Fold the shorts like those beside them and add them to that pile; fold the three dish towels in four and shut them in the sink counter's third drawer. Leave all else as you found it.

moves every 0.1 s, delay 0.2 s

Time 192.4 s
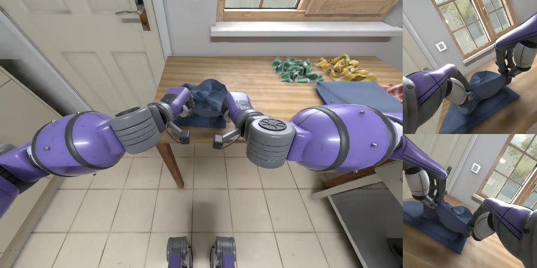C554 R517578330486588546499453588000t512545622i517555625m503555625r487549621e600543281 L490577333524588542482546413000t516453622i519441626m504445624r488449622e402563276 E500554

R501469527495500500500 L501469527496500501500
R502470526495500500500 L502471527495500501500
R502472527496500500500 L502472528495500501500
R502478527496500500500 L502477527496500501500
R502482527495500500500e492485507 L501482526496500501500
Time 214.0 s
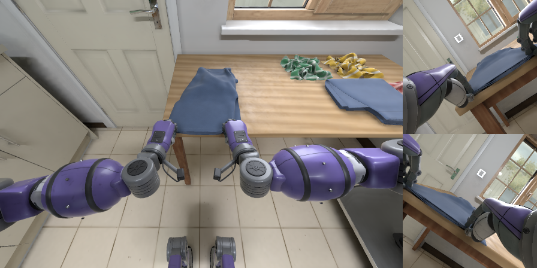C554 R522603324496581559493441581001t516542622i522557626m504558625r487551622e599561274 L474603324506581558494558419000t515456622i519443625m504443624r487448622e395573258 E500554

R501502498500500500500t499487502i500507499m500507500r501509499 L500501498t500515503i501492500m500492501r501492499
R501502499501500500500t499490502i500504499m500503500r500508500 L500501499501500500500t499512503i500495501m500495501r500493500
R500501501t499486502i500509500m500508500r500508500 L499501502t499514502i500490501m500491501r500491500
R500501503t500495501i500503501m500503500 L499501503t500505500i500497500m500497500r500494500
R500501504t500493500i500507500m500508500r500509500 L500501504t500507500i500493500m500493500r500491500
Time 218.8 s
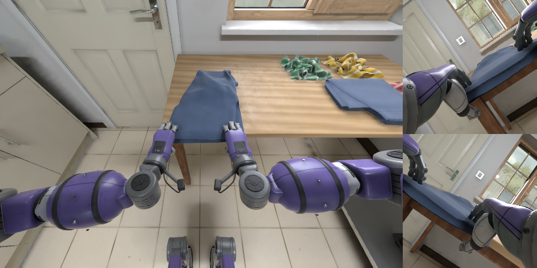C554 R522608320496578563493437578063t514508625i521586625m503585625r487586622e599566271 L473608320506578562494563422062t515492625i522414625m504414625r487414621e395576254 E500554

Rm501497501
hold
Lm500503500
hold
hold
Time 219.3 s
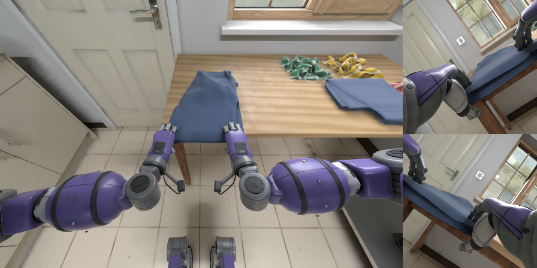C554 R522608320496578563494437578063t514508625i521585625m504585626r487586622e599565271 L473608320506578562494563422062t515492625i521415625m504415626r487414621e395576254 E500554

Ri499495500
hold
hold
Li500504500m500503499
Ri500496500
Rm500497499
Lm500502500
Rm500498499
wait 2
R500502499501500500500t501499500i500498500m500499500r500502500 L499503499500500500500t500501500i500503500m500501500r500499500
R500505500506500500500 L499506500506500500500i500502500
R500508500512500501500t500497499i499500500m500501500r500503500 L499508500512500500500t500503500i500500501m500499500r500497500
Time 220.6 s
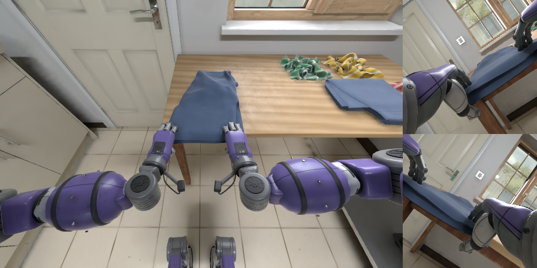C554 R522608320496578563494437577062t514508625i521585625m504585625r487586622e599566271 L473608320506578562494563422062t515492625i521415625m504415625r487414621e395576254 E500554

R500509500515500501500i500501500m500502500 L500510500515499499500i500499500m500498500
R500509501516500501500t500500499i500499500m500500501r500499500e491514498 L500510501516500499500t500500499i500501500m501500500r501500500
R500507502515500501500t500501500r500499500e490511500 L500508502514500499500t500499500m500501500r500501500
R500505503514500501500t500503500i500497500m500497500r500498500 L500506503513500499500t500498500i500504500m500503500r500503500
R500504504513500501500r500498500 L500505504513500499500t500496500i500503500m500502500r500506500
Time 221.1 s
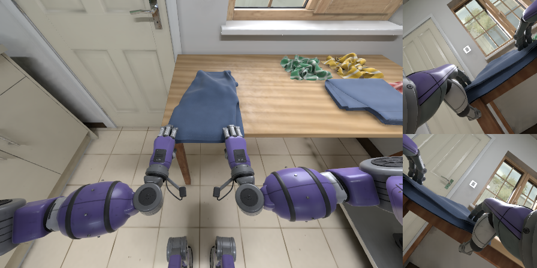C554 R522610320495560579495420560067t515506624i521587625m504588625r487588622e595572269 L473610321507561579495579439067t515494624i521412625m504412625r488412622e398581250 E500554

R500504504513500501500t500503500i500497500r500498500 L500505504513500499500t500491500i500505500m500503500
R500504504512500501500t500505500i500497500r500494500 L500504504512500499500t500499500i500502500m500501500r500502500
R500504504513500501500t500509500i500495500m500497500r500494500 L500504504513500499500t500493500i500506500m500504500r500504500
R500503504513500501500t500501500i500498500m500499500r500497500 L500504504513500499500t500501500i500503500m500502500r499500500
R500503504512500501500t500506500i500494500m500497500r500496500e491513494 L501504504512500499500t500497500m500501500r500503500e511507506
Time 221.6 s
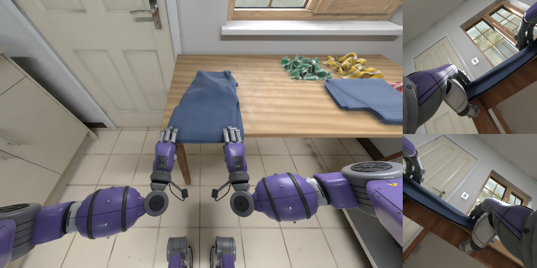C554 R522611322494540592496408540059t515511624i521585625m504585625r487584622e591578269 L473612323508541591497591460059t515488624i521414625m504414625r488417622e403586250 E500554

Rt500499500i500497500r500498500 L500502502t500489499i500508500m500504500r500503500
R500499502501501500500t500503500i500498500m500499500r500496500 L500499502500500500500t500497500i500505500m500505500r500504500
R500497502498501499500t501511499i500492500m500496500r500496500 L500497501i500505500
R500497501497500499500t500504500i500495500m500495500r500495500 L500497501497500500500t500501500i499500500m500505500r500504500
R500497501497500500500i500495500m500495500r500496500 L500497501497500500500i500499500m500505500
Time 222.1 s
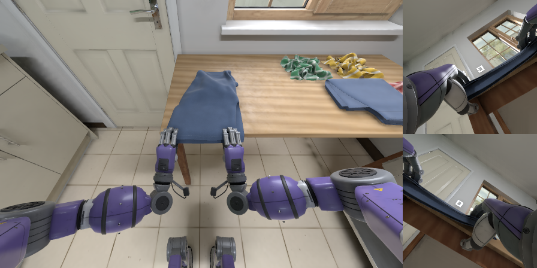C554 R522611324494528596497404528049t515518624i521581625m504582625r487579622e589581267 L474611324508529595498596471048t515482624i521419625m504419625r487421622e405587251 E500554

R500497501497500500500t499499501i500495500m500495500r500495500 L500497501497500500500t500497500m500505500r500505500
R500497501497500500500m500495500 L500497501498500500500t500497500m500505500
R501497501497500500500t500503500i500495500m500495500r500494500 L500497501498500501500t500497500m500505500r500505500
R500497500497500500500t500504500i500495500m500495500 L500497500496500501500t500497500m500505500
R500497500496500500500t500504500i500495500m500495500r500495500 L500496500495500500500t500497500m500505500r500505500
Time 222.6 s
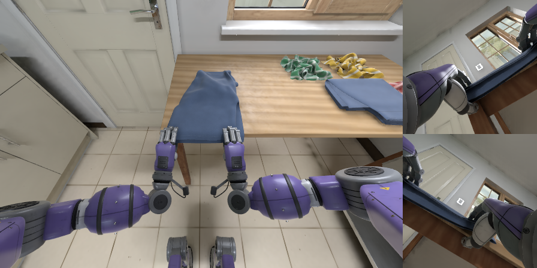C554 R522609324494533594497406533039t515521625i521575625m504575625r487573622e591579267 L474609324508533594497594467043t515479624i521418625m504425625r487427622e403586251 E500554

R500497500495500500500t500504500i500495500m500495500 L500496500495500500500t500497500m500506500
R500496499495500499500t500504500i500495500m500495500r500494499 L500496500496500500500t500497500m500506500r500505500
R500496499495500499500t500504500i500494500m500494500 L500496500496500500500t500497500m500506499
R500496500495500500500t500504500i500494500m500494500r500494499 L500496500495500500500t500497500m500506499r500505500
R500496500495500500500t500504500i500494500m500494500 L500497499495500501500t500497500m500506499
